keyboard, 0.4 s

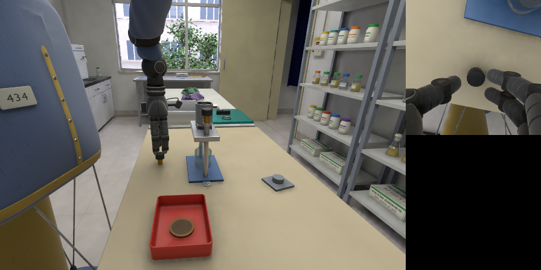R -149 295 699, 0 100 0, 28 -1 -96, 35, tips 0 -29 176, 15 28 178, -15 28 178. Base. Camera 368, 1 34 94, 100 -2 0

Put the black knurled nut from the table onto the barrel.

> d2 f23 s1
